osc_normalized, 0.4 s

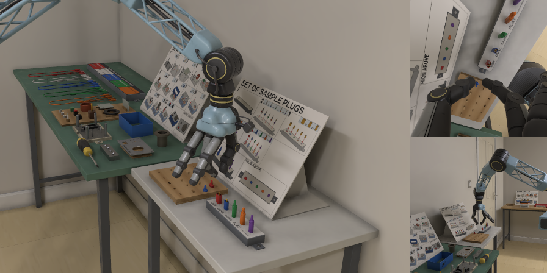R 759 -3 106, 0 0 -100, -86 -52 0, 14, tips 0 -19 176, 30 125 157, 0 17 178, -30 124 157. Camera 367 -1213 676, 26 90 -36, 96 -27 3

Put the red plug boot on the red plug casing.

[0.031, 0.360, -0.172, -0.054, 0.087, 0.043, 0.82, 0.000, 0.000, 0.000, 0.000, 0.000, 0.000, 0.000, 0.000, 0.000, 0.000, 0.000, 0.000]
